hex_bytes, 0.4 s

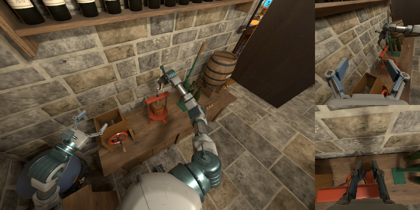R 28 629 761, -30 75 59, 89 0 45, 24. L -279 423 256, 37 7 93, 83 43 -36, 96. Base. Camera 1698, 0 79 62, 100 0 0

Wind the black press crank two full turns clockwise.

55C9D45AE800800800FEB7FD7FC7F98008008000007FC805800
